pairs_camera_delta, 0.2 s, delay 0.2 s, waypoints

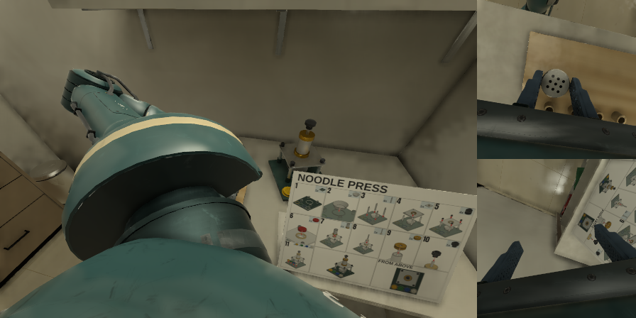R 382 182 140, 0 75 66, -40 -61 69, 110. L -65 169 563, -10 92 38, -97 -17 18, 42. Base. Head 66 42. Camera 589, 0 -75 -66

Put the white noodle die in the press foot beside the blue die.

R: position x=+0 y=-1 z=-1 rotation rx=-0.1 ry=+0.0 rz=+0.0 | L: position x=+0 y=-8 z=-7 rotation rx=+0.1 ry=-0.4 rz=-0.5 grip=-10 | base forward=+0 left=+0 turn_left=+0.0 | head pan=-0.2 tilt=+0.0
